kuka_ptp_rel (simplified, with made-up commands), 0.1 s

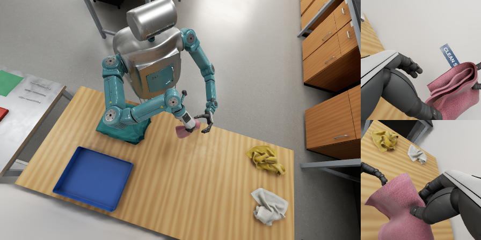R joints 94 26 -69 102 61 -92 58, 526 -68 1152, 0 0 -100, 98 20 0, 4, tips 19 41 123, 21 65 126, 5 56 127. L joints 35 30 -46 80 -13 31 155, 533 47 1037, -10 -96 28, -100 10 0, 84, tips 15 3 124, 21 -96 126, 4 -96 126. Torso joints 345. Base. Camera 683 -281 1887, -26 26 -93, 55 83 7

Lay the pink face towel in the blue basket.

R: PTP_REL {A1 0.00, A2 -0.04, A3 -0.02, A4 -0.09, A5 -0.01, A6 0.03, A7 -0.04}
R: GRIP(0.0)
L: PTP_REL {A1 1.13, A2 -0.68, A3 -1.09, A4 -0.69, A5 -0.13, A6 0.19, A7 0.75}
L: GRIP(83.8)
